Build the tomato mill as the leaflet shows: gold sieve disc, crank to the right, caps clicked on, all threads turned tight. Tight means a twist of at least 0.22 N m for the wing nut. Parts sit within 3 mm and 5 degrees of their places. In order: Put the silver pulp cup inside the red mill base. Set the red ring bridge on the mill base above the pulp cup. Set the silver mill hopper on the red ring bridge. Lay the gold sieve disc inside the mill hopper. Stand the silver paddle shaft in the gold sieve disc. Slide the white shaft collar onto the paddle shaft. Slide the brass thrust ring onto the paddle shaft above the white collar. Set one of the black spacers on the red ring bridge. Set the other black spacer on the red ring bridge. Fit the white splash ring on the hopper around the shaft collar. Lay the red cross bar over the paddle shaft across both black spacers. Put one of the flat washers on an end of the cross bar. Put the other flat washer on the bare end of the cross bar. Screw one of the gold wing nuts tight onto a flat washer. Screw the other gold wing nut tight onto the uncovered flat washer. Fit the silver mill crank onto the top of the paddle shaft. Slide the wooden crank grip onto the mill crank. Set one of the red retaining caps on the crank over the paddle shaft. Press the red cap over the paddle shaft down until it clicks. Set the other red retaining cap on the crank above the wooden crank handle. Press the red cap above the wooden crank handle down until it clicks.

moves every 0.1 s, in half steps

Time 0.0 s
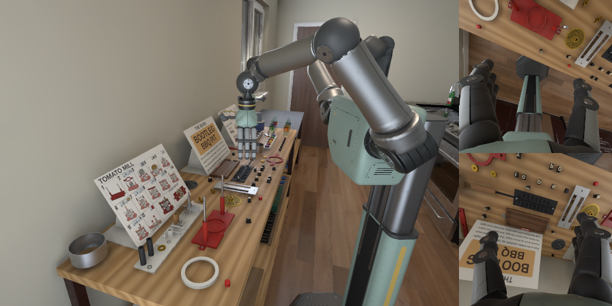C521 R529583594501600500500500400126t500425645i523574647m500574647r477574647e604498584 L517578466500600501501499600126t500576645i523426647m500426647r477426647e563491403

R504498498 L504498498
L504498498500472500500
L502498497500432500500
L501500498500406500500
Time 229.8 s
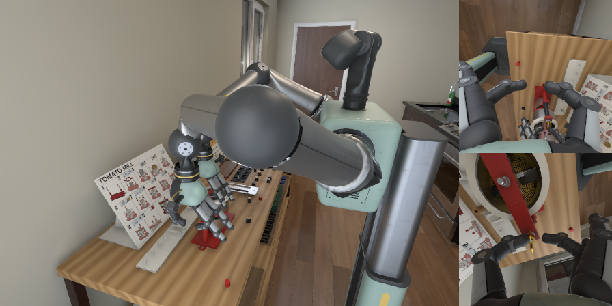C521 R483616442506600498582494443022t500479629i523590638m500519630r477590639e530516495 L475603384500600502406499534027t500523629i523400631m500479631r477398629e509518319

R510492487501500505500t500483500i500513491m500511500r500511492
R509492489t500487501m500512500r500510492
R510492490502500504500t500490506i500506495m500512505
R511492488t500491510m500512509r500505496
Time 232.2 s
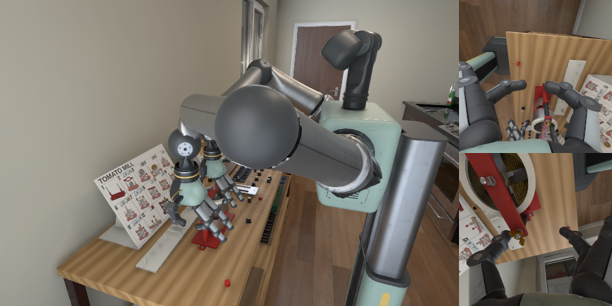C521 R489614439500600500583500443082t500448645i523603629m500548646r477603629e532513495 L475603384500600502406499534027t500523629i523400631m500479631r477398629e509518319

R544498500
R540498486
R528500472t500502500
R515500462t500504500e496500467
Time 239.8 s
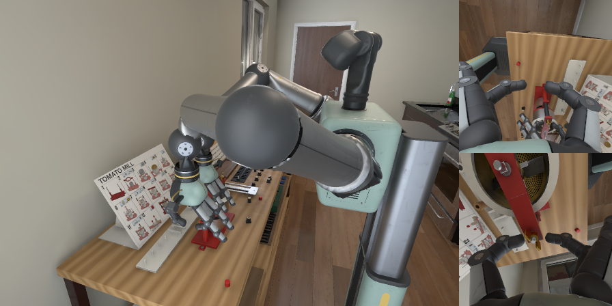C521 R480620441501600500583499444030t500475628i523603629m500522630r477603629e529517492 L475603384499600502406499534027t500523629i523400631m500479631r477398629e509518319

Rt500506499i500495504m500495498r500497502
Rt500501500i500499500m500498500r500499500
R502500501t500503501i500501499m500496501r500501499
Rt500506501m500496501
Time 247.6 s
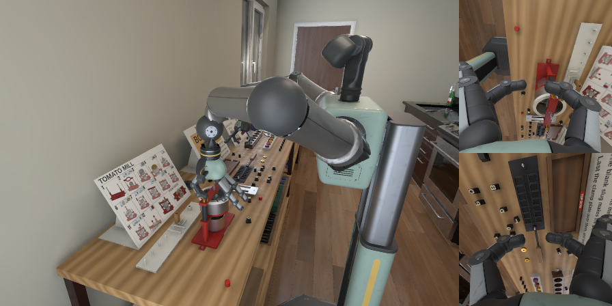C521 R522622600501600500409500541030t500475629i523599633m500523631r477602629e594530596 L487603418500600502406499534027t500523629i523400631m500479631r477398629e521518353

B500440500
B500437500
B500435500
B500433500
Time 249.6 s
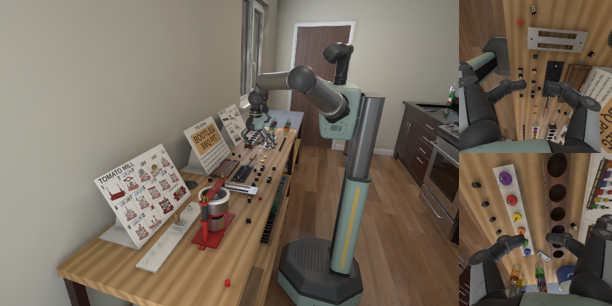C521 R570622732500600500409500541030t500475629i523599633m500523631r477602629e641530725 L535603550499600501406499535027t500523629i523400631m500479631r477398629e568518482

B500470500
B500476500
B500481500
B500487500
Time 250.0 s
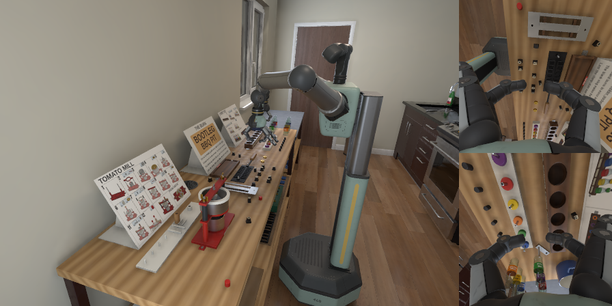C521 R574622741500600500409500541030t500475629i523599633m500523631r477602629e645530736 L538603560499600501406499535027t500523629i523400631m500479631r477398629e572518493

B500493500
hold
hold
hold
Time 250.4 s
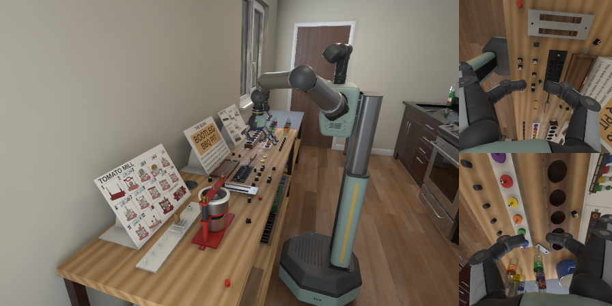C521 R574622742501600500409500541030t500475629i523599633m500523631r477602629e645530738 L538603560499600502406499535027t500523629i523400631m500479631r477398629e572518494

hold
hold
hold
R511510520500512500500t500503500m500497500
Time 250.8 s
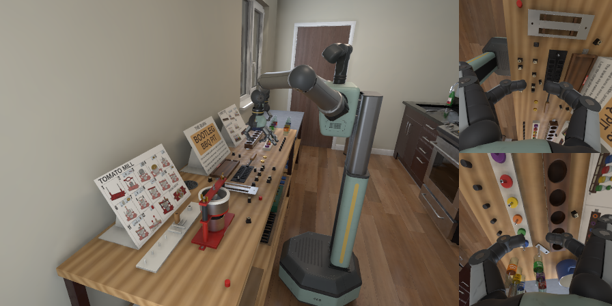C521 R574622743501600500409500542030t500475629i523599633m500523631r477602629e645530738 L538603560499600501406499535027t500523629i523400631m500479631r477398629e572518494

R521524540500524500500t500504499i500503497m500493498r500499500
R526532554500530500500t500501500i500504497m500499500r500500499
R529534561500534500500t500501500m500497499r500501499
R531536562500536500500t500506497i500501499m500489495r500500499
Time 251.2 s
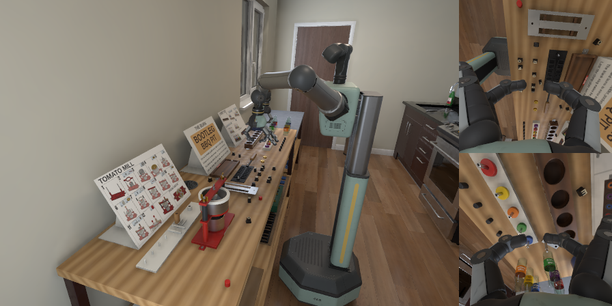C521 R580630755501600500422501563024t500478629i523601630m500519630r477599632e648535740 L538603560499600502406499535027t500523629i523400631m500479631r477398629e572518494

R531536562500536500500t500499500i500502498m500499500r500504497
R529534561502534501500t500500501m500503502
R528534560502534501500r500503498
R529534561502536501500r500504496
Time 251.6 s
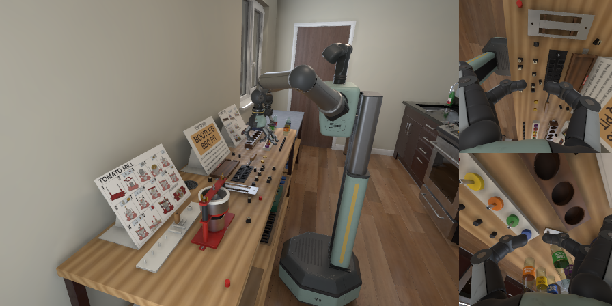C521 R586638769501600500442501581023t500478629i523603629m500519631r477600631e650541742 L538603560499600502406499535027t500523629i523400631m500479631r477398629e572518494

R529534561502536501500r500502498
R528534560500534500500m500501500r500502498
R527534557500532500500e486538501
R521528544502526501500
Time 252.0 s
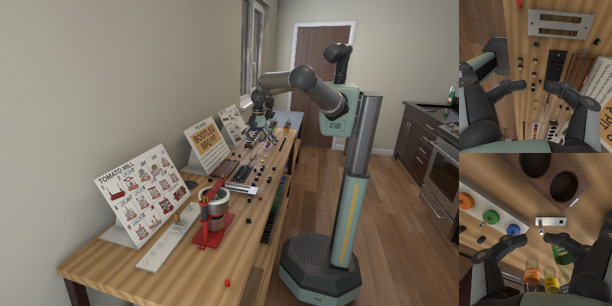C521 R591646782501600499464501593024t500478629i523603629m500520631r477603629e649547743 L538603560499600501406499535027t500523629i523400631m500479631r477398629e572518494

R517522531502518501500
R508510514
hold
hold
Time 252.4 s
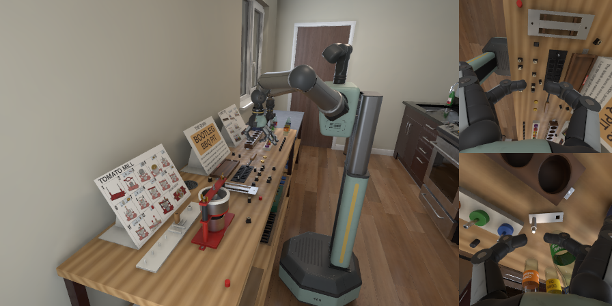C521 R593649785500600500469500595024t500478629i523603629m500520631r477603629e648550743 L538603560499600501406499535027t500523629i523400631m500479631r477398629e572518494

hold
hold
R500498496
hold
R500496496
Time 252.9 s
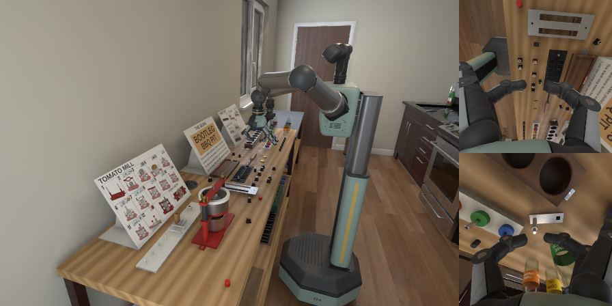C521 R593649785500600500469500595024t500478629i523603629m500520631r477603629e649550743 L538603560499600501406499535027t500523629i523400631m500479631r477398629e572518494

hold
hold
hold
R501518498500502500500
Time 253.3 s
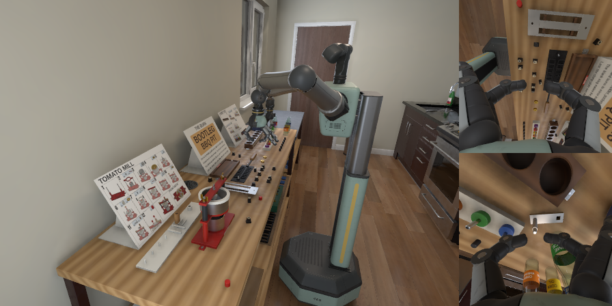C521 R592649785500600500469500595024t500478629i523603629m500520631r477603629e649550743 L538603560499600501406499535027t500523629i523400631m500479631r477398629e572518494

R501538498
R503544499e485534498
R501536498
R504522498
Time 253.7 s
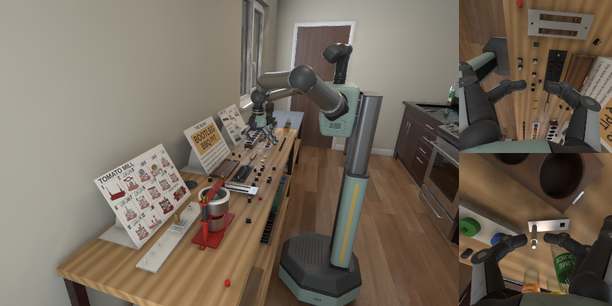C521 R592658785501600500470501595024t500478629i523603629m500520631r477603629e646556742 L538603560499600501406499535027t500523629i523400631m500479631r477398629e572518494

hold
hold
hold
Rt500502500m500498500
Rt500505500m500495500
